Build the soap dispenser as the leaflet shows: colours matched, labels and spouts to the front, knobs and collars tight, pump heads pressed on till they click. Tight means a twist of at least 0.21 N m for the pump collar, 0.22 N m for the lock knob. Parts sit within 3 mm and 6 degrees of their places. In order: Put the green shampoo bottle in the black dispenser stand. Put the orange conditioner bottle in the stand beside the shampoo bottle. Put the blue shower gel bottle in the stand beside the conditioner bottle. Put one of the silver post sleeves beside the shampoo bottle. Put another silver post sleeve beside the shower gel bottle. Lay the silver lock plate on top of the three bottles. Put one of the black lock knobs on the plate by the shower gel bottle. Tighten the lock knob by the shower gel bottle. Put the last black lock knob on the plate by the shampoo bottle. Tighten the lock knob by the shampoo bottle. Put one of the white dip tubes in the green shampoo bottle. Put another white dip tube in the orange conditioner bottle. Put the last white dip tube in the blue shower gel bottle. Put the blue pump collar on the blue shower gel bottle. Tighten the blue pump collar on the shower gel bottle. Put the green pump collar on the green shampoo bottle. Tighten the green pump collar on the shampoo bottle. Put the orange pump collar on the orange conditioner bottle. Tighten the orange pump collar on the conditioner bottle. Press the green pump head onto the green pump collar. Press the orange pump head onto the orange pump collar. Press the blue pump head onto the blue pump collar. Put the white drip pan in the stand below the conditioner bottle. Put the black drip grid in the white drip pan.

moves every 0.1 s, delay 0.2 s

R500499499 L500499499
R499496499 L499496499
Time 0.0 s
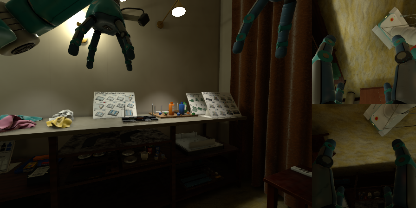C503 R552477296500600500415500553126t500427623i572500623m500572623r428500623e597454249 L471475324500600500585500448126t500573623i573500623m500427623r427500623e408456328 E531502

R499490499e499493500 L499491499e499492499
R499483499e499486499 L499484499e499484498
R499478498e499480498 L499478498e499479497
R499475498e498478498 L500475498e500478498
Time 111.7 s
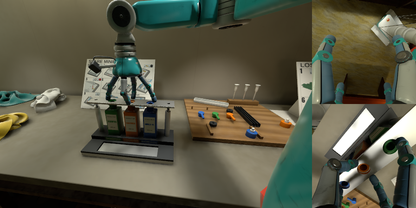C523 R480535343502600501513499599034t500477622i577500621m500525622r424500621e551472350 L399469221500600500570500572126t500573623i573500623m500427623r427500623e384449159 E454523

R500498500
R499498500500500499500
R500499500
R500499499500500499500
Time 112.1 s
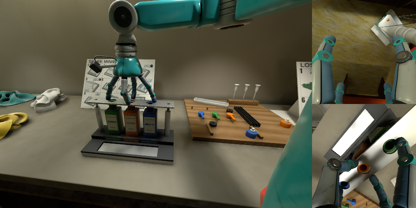C523 R480535344500600501513499599034t500477622i577500621m500525622r424500621e552472350 L399469221500600500570500572126t500573623i573500623m500427623r427500623e384449159 E454523

R501499499500500498500
hold
hold
hold
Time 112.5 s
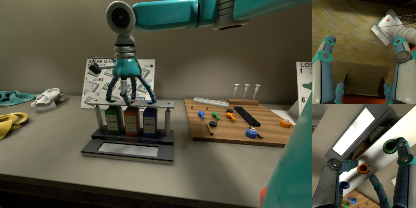C523 R480535344503600501513499599034t500477622i577500621m500525622r424500621e550472350 L399469221500600500570500572126t500573623i573500623m500427623r427500623e384449159 E454523

R500498499
R500499498
R501500498
R501502499
R501503500
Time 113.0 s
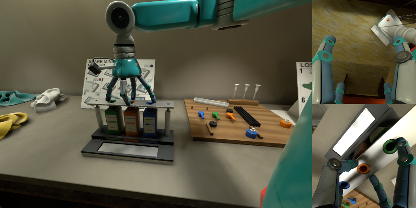C523 R480535344503600501513499599034t500477622i577500621m500525622r424500621e550472350 L399469221500600500570500572126t500573623i573500623m500427623r427500623e384449159 E454523

R501505499
R501506499
R501506499
R502507500
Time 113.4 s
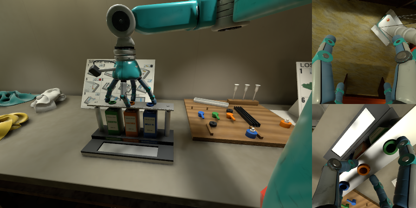C523 R480537343503600501513499599034t500477622i579500620m500525622r422500621e550473350 L399469221500600500570500572126t500573623i573500623m500427623r427500623e384449159 E454523

R502508500
R501506499
R501503499
Ri495500503
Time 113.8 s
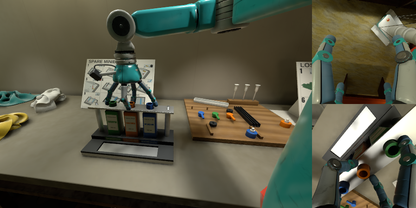C523 R480539343503600501513499599034t500477622i581500619m500525622r418500619e550474350 L399469221500600500570500572126t500573623i573500623m500427623r427500623e384449159 E454523

hold
hold
R500498500
hold
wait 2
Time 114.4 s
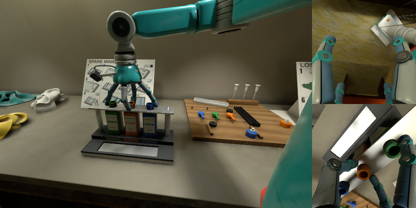C523 R480540343503600501513499599034t500477622i582500618m500525622r418500619e550474350 L399469221500600500570500572126t500573623i573500623m500427623r427500623e384449159 E454523

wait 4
Ri496500502r504500502
R501500499t500518491i499500501m500472484r501500501
R501502499500500501500t500502498i506500496m500491496r496500498
Rt500490501m500508500r492500495
R501500500t500487502i508500495m500512501
Rt500486502i510500492m500515502r489500491
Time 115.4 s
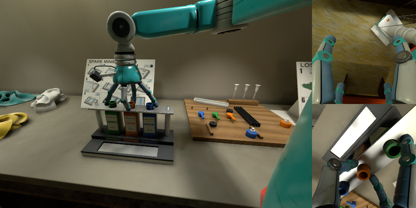C523 R480540343503600501513499599034t500477622i584500617m500524622r416500618e550475350 L399469221500600500570500572126t500573623i573500623m500427623r427500623e384449159 E454523

Rt500491501m500509501r492500494
Rt500498500m500503500
Rt500501500i502500498m500499500
Rt500502500i502500498
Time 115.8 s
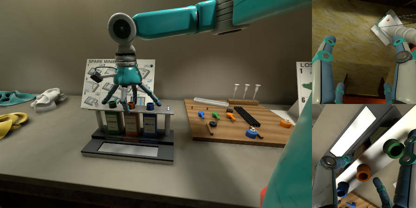C523 R480541343502600500513499599060t500463623i594500611m500536623r406500610e550475350 L399469221500600500570500572126t500573623i573500623m500427623r427500623e384449159 E454523

Ri502500498
R501497499t500501500i502500498
Ri502500498
Ri502500498
R500497500i502500498
R500495500
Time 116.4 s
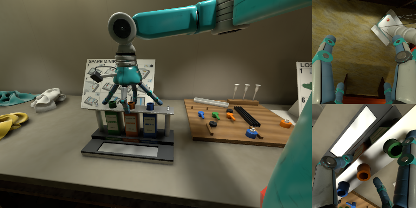C523 R480540343502600500513499599058t500464623i591500613m500536623r404500608e550475350 L399469221500600500570500572126t500573623i573500623m500427623r427500623e384449159 E454523

R500494499
R501489499i504500497
R501483499
R500477499
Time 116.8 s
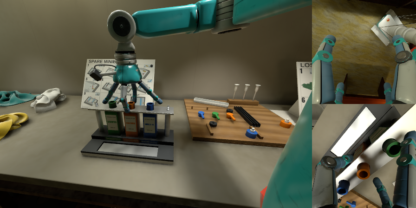C523 R480539343503600500513499599058t500464623i590500614m500536623r404500609e550474350 L399469221500600500570500572126t500573623i573500623m500427623r427500623e384449159 E454523

R500473500i503500497
R500475500i503500497
R501480499i503500497
R501487499
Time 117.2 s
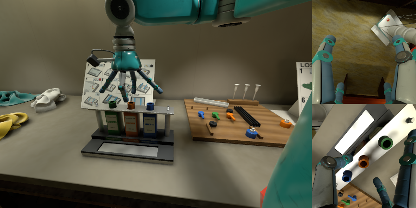C523 R480529344502600501513499599058t500464623i593500611m500536623r404500609e551470350 L399469221500600500570500572126t500573623i573500623m500427623r427500623e384449159 E454523

hold
hold
hold
hold
hold
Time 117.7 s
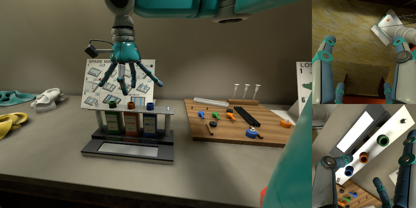C523 R480525343502600501513499599058t500464623i593500611m500536623r404500609e551468350 L399469221500600500570500572126t500573623i573500623m500427623r427500623e384449159 E454523

Rt500496501i501500499m500505501r503500502
Rt500484503i494500504m500516503r510500507
Rt500475502i485500509m500528502r517500511
Rt500471499i483500510m500531499r519500511
Ri488500506m500523497r515500508
Rt500488497i495500501m500512497
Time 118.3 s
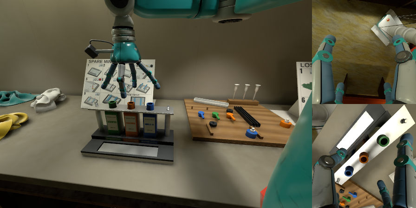C523 R480526343502600501513499599098t500444626i581500620m500556626r416500617e551468350 L399469221500600500570500572126t500573623i573500623m500427623r427500623e384449159 E454523

Ri500500499
Rt500497499i502500498
R501497500500498500500t500503500i500500497m500497499r505500500
R510493502500489500500t500513500i492500497m500488500r513500500
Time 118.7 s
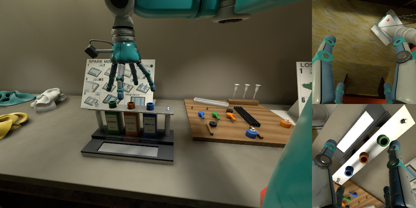C523 R480526343502600501513499599126t500429623i569500626m500572624r427500623e551468350 L399469221500600500570500572126t500573623i573500623m500427623r427500623e384449159 E454523

R521489504499479500500r512500500
R532492505499472500500t500510500i494500498m500489500r512500500
R538498507499468500500t500506500i492500499m500489500r512500500
R540503508499466500500t500505500i490500500m500489500r512500500
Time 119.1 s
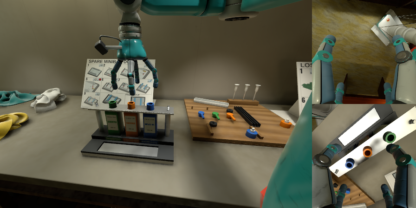C523 R486523345502600500491500600108t500440623i561500624m500561624r439500623e555467350 L399469221500600500570500572126t500573623i573500623m500427623r427500623e384449159 E454523

R540505508500465500500t500505500i489500500m500489500r512500500e538491492
R540507508500465500500t500506500i489500500m500489500r512500500
R539508508499465499500t500507500i489500500m500489500r512500500
R539508508499465499500t500508500i489500500m500488500r512500500
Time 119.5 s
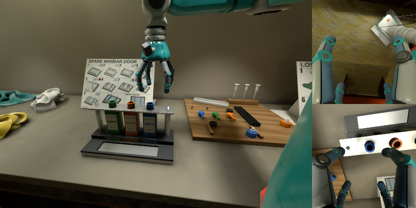C523 R503525348502600501443500582089t500447623i550500624m500549623r453500623e572464347 L399469221500600500570500572126t500573623i573500623m500427623r427500623e384449159 E454523

R539509508499465500500t500508500i488500500m500488500r512500500
R539510508499465500500t500508500i488500500m500488500r511500500
R539510508499466500500t500511500i488500500m500494500r505500500
R539511508500466500500t500512500i494500500m500494500r505500500
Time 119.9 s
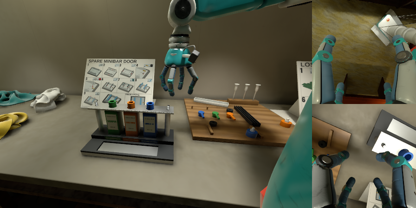C523 R520529352502600500410501543066t500456623i537500624m500535624r467500623e588461342 L399469221500600500570500572126t500573623i573500623m500427623r427500623e384449159 E454523

R538511507500465500500t500512500i495500500m500495500
R538512507500465499500t500503499i493500498m500493498r507500498
R538514508499465499500t500503500i498500500m500498500r501500500
R537516508499465500500t500504499i495500499m500495499r504500499
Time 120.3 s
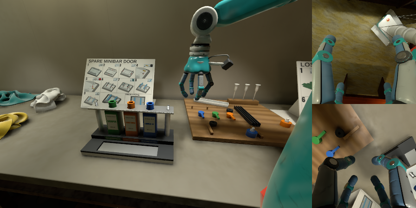C523 R537535355501600500400501492045t500470624i528500624m500528624r473500623e599456334 L399469221500600500570500572126t500573623i573500623m500427623r427500623e384449159 E454523

R536517507499465500500t500510497i490500496m500489496r510500496
R534520507500465500500t500502500i501500500m500501500r498500500
R531523506500466500500
R523524505500469500500
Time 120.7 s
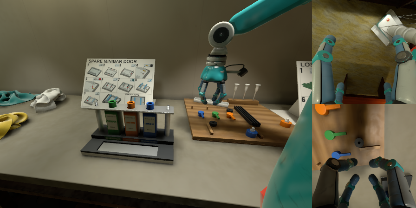C523 R551542358502600500414501448035t500474622i522500622m500522622r478500622e605452328 L399469221500600500570500572126t500573623i573500623m500427623r427500623e384449159 E454523

R514523503500474500500
R507514501500485500500r499500501
R502504500500495500500i501500500
hold
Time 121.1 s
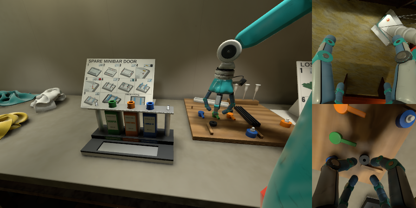C523 R562554361501600500448501414039t500473623i526500623m500526623r474500623e606453327 L399469221500600500570500572126t500573623i573500623m500427623r427500623e384449159 E454523

hold
R500507499
R499516498
R500520498
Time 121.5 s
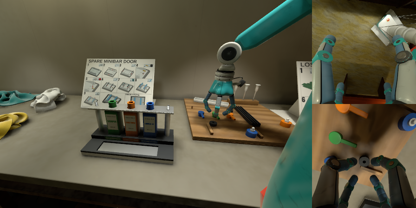C523 R562554361501600500450501413039t500473623i526500623m500526623r473500623e606454328 L399469221500600500570500572126t500573623i573500623m500427623r427500623e384449159 E454523

R500520499
R501516499
R500511500
R500505500
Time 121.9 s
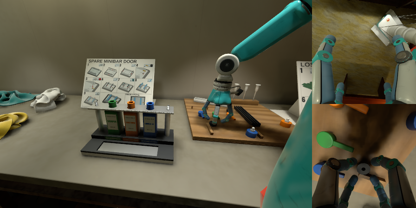C523 R562564360501600500450500414039t500473623i527500623m500526623r473500623e604459331 L399469221500600500570500572126t500573623i573500623m500427623r427500623e384449159 E454523

hold
hold
Rt500504500i496500500m500496500r504500500
Rt500505500r505500500
Rt500505500i495500500m500496500r505500500
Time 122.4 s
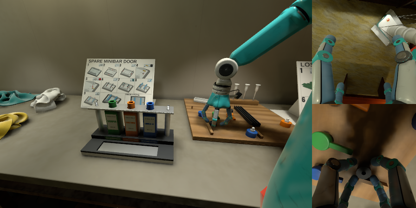C523 R562566360501600500450501413039t500473623i526500623m500526623r474500623e604461332 L399469221500600500570500572126t500573623i573500623m500427623r427500623e384449159 E454523

Rt500505500i495500500m500495500r505500500
Rt500505500i495500500r506500500
Rt500505500i495500500m500495500r506500500
Rt500501500i495500500m500499500r503500500
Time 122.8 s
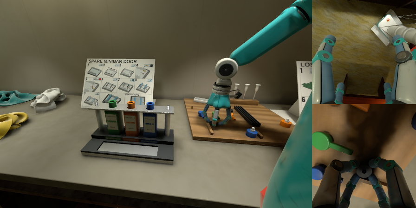C523 R562566360501600500450501413028t500480623i521500623m500521623r479500623e604461332 L399469221500600500570500572126t500573623i573500623m500427623r427500623e384449159 E454523

Rt500503498i495500498m500495498r506500497
Rt500508496i488500494m500487494r513500493
Rt500513493i482500490m500481490r520500489
Rt500512494i484500491m500483491r517500491
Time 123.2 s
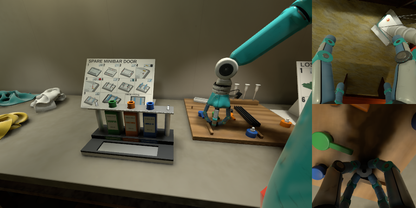C523 R562566360501600500450501414025t500482623i519500624m500520623r481500624e604461332 L399469221500600500570500572126t500573623i573500623m500427623r427500623e384449159 E454523

Rt500509496i487500494m500487494r514500494
hold
hold
R498486498500493500500r514500493
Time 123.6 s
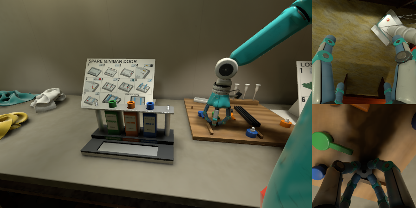C523 R562566360501600500450501414023t500483623i518500623m500519622r482500623e604461332 L399469221500600500570500572126t500573623i573500623m500427623r427500623e384449159 E454523

R495473497500485500500
R487465493500477500500
R479463489500471500500
R473465487499469500500
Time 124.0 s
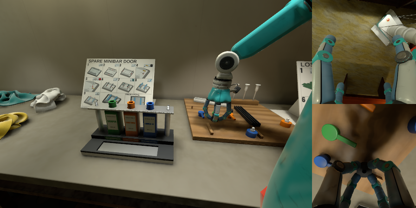C523 R560559359501600500464501407023t500482623i518500623m500519622r482500623e605458330 L399469221500600500570500572126t500573623i573500623m500427623r427500623e384449159 E454523

R469469485499468499500
R467472484500468500500
R465474483500468500500
R464476482499468500500e485504513
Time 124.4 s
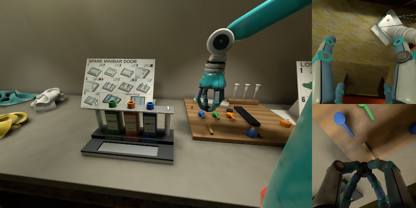C523 R548545353502600500511500401023t500482623i518500623m500519622r482500623e605454329 L399469221500600500570500572126t500573623i573500623m500427623r427500623e384449159 E454523

R463477482499469500500
R463478482499469500500
R463480481499468500500
R462482481500468500500
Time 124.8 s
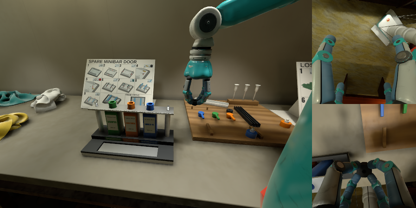C523 R531536346502600500556499417023t500482623i518500623m500519622r482500623e599456334 L399469221500600500570500572126t500573623i573500623m500427623r427500623e384449159 E454523

R463486482500470500500
R471496485499475500500
R480505490499482500500
R491505495500490500500
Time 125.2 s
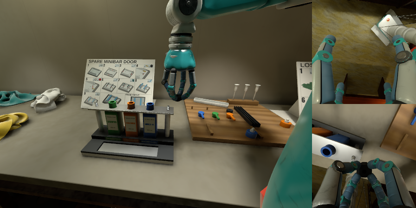C523 R515529338502600500587499451023t500482623i518500623m500519622r482500623e587461342 L399469221500600500570500572126t500573623i573500623m500427623r427500623e384449159 E454523

hold
hold
hold
R500498500
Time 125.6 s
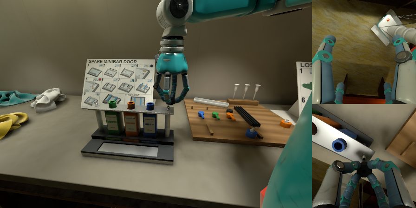C523 R512532336502600500593498463023t500482623i518500623m500519622r482500623e581465345 L399469221500600500570500572126t500573623i573500623m500427623r427500623e384449159 E454523

R499499502
R499499504
R499499505
R499499505
R499499504
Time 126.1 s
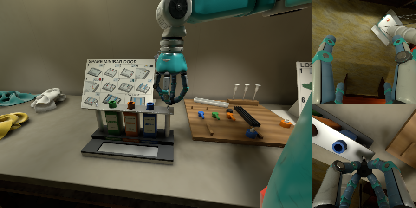C523 R511532337502600500593498463023t500482623i518500623m500519622r482500623e581465345 L399469221500600500570500572126t500573623i573500623m500427623r427500623e384449159 E454523

R499501502
R500503501
R501504500
R501504500
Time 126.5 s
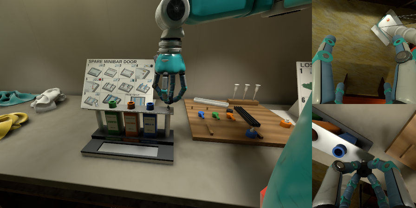C523 R510532339502600500593498463023t500482623i518500623m500519622r482500623e580465345 L399469221500600500570500572126t500573623i573500623m500427623r427500623e384449159 E454523

R500504499
R500504499
R501505499i487499493
R501504500
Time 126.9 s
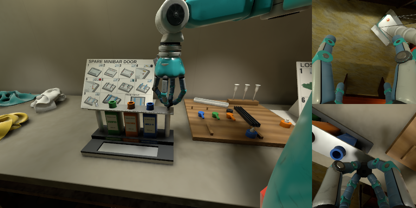C523 R510535339502600500593498463023t500482623i518500623m500519622r482500623e580466345 L399469221500600500570500572126t500573623i573500623m500427623r427500623e384449159 E454523

R501503499i486499493r515499493
R501502499t500511495i484499492m500485493r517499492
R501499500t500512494i481499490m500482491r519499490
hold
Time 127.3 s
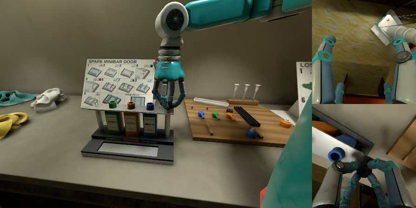C523 R510537339502600500593499463023t500483623i518500622m500519622r482500623e580467345 L399469221500600500570500572126t500573623i573500623m500427623r427500623e384449159 E454523

hold
Rt500512494
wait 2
R501499499500523500500
R501499499501546500500
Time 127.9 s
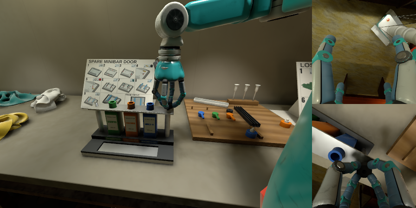C523 R510537339502600500593499463022t500483622i518500622m500519622r482500623e580467346 L399469221500600500570500572126t500573623i573500623m500427623r427500623e384449159 E454523

R501499499501555500500
R501499499501555500500
R501499499501555501500
R501499499501555501500
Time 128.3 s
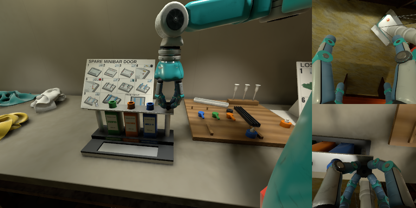C523 R510537339502600500568499427022t500483622i518500622m500519622r482500623e580468345 L399469221500600500570500572126t500573623i573500623m500427623r427500623e384449159 E454523

R501499499500555500500e499497500
R501499499500556500500
R501499499501556500500
R501499499501555500500
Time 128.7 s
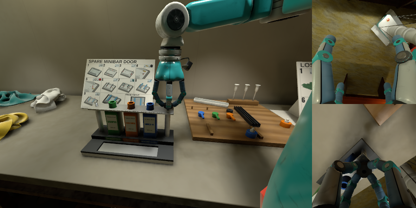C523 R510537339501600500482500402022t500483622i518500622m500518622r482500623e580468345 L399469221500600500570500572126t500573623i573500623m500427623r427500623e384449159 E454523

R500499499500555500500
R500499499500555500500
R500499499501556501500
R500499499501556501500
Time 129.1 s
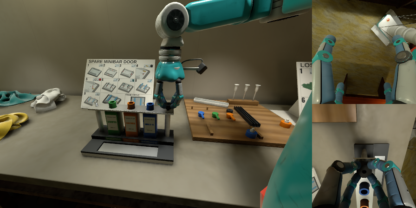C523 R511537339502600500415501448022t500483622i518500622m500518622r482500623e580468345 L399469221500600500570500572126t500573623i573500623m500427623r427500623e384449159 E454523

R500499499501555500500
R500499499501555500500e498497500
R500499500501555500500
R500499500500555501500
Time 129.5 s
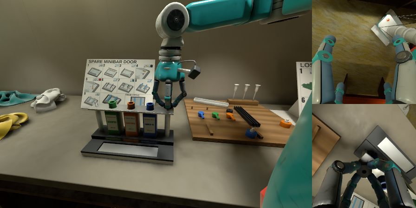C523 R511537339501600500402501518022t500483622i518500622m500519622r482500623e580469345 L399469221500600500570500572126t500573623i573500623m500427623r427500623e384449159 E454523

R500499500501556501500
R500499500501556500500t500511495i484499492m500484492r517499491
R500499500501555500500t500512494i482499491m500482491r519499490
R500499500501555501500i482499491r519499490
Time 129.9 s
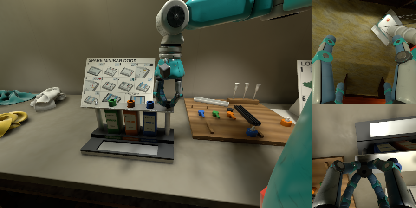C523 R510535339501600500456501590022t500483622i518500622m500519622r482500623e580467345 L399468221500600500570500572126t500573623i573500623m500427623r427500623e384449159 E454523

R501499500501556501500i482499491r519499490
R501499500501556500500i482499491r519499490
R501499500501555500500
R501499500501551500500e499498501
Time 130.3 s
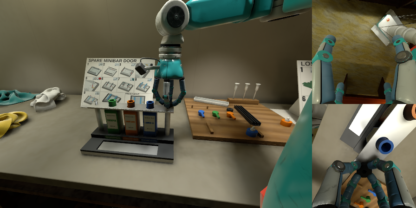C523 R510535339501600500527500596022t500483622i518500622m500519622r482500623e581468345 L399468221500600500570500572126t500573623i573500623m500427623r427500623e384449159 E454523

R501499500500532500500
R501499500500512500500
hold
hold
